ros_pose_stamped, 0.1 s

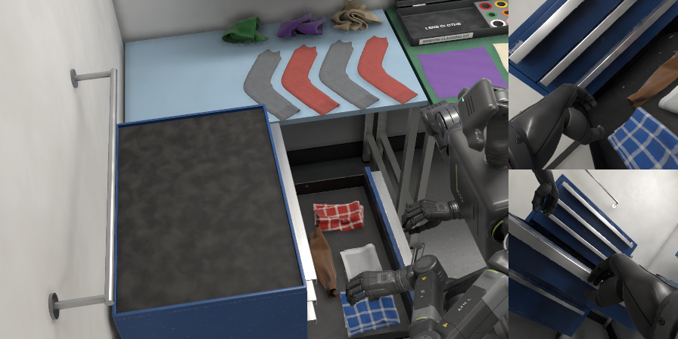R 158 -203 632, 74 -1 -67, 67 0 74, 13, tips 15 33 125, 21 60 126, 4 61 125, -13 61 122, -27 64 109. L 383 57 712, 33 -9 -94, -91 24 -34, 44, tips 15 -17 124, 21 -77 125, 4 -76 125, -13 -77 122, -28 -79 109. Base. Camera 726 1044 2286, -5 -70 -72, -99 14 -6
right_pose: {position: {x: 0.1581, y: -0.2026, z: 0.6320}, orientation: {x: 0.647, y: 0.645, z: 0.285, w: 0.290}}
right_gripper: {position: 0.0130}
right_thumb: {thumb_x: 0.0152, thumb_y: 0.0327, thumb_z: 0.1246}
right_index: {index_x: 0.0209, index_y: 0.0604, index_z: 0.1257}
right_middle: {middle_x: 0.0039, middle_y: 0.0610, middle_z: 0.1253}
right_ring: {ring_x: -0.0126, ring_y: 0.0614, ring_z: 0.1217}
right_little: {little_x: -0.0275, little_y: 0.0637, little_z: 0.1091}
left_pose: {position: {x: 0.3831, y: 0.0575, z: 0.7124}, orientation: {x: -0.599, y: 0.781, z: -0.138, w: 0.108}}
left_gripper: {position: 0.0440}
left_thumb: {thumb_x: 0.0153, thumb_y: -0.0174, thumb_z: 0.1244}
left_index: {index_x: 0.0212, index_y: -0.0767, index_z: 0.1253}
left_middle: {middle_x: 0.0039, middle_y: -0.0762, middle_z: 0.1254}
left_ring: {ring_x: -0.0127, ring_y: -0.0769, ring_z: 0.1215}
left_little: {little_x: -0.0279, little_y: -0.0789, little_z: 0.1092}
base: {forward: 0.0000, left: 0.0000, turn_left: 0.000}

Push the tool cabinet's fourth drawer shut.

right_pose: {position: {x: 0.1641, y: -0.2022, z: 0.6314}, orientation: {x: 0.647, y: 0.645, z: 0.285, w: 0.290}}
right_gripper: {position: 0.0129}
right_thumb: {thumb_x: 0.0153, thumb_y: 0.0325, thumb_z: 0.1246}
right_index: {index_x: 0.0209, index_y: 0.0604, index_z: 0.1259}
right_middle: {middle_x: 0.0040, middle_y: 0.0603, middle_z: 0.1255}
right_ring: {ring_x: -0.0126, ring_y: 0.0622, ring_z: 0.1217}
right_little: {little_x: -0.0273, little_y: 0.0643, little_z: 0.1091}
left_gripper: {position: 0.0438}
left_thumb: {thumb_x: 0.0153, thumb_y: -0.0176, thumb_z: 0.1244}
left_index: {index_x: 0.0211, index_y: -0.0764, index_z: 0.1255}
left_middle: {middle_x: 0.0039, middle_y: -0.0760, middle_z: 0.1253}
left_ring: {ring_x: -0.0127, ring_y: -0.0764, ring_z: 0.1214}
left_little: {little_x: -0.0280, little_y: -0.0785, little_z: 0.1094}
base: {forward: 0.0001, left: -0.0002, turn_left: 0.000}
